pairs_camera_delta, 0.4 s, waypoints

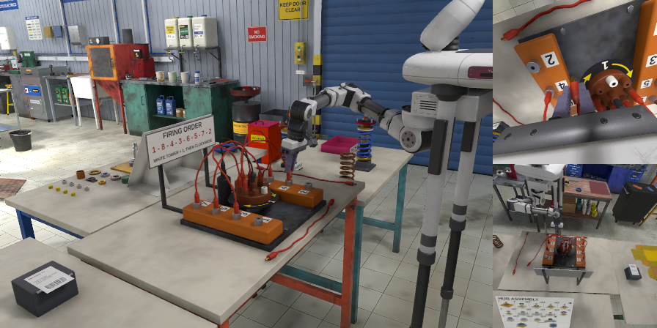R 161 18 1501, -14 92 37, -60 22 -77, 16. Base. Camera 662, -4 -95 -31

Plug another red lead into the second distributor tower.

position x=-88 y=+15 z=-73 rotation rx=+12.8 ry=-6.6 rz=+14.9 grip=-16 | base forward=+0 left=+0 turn_left=+0.0
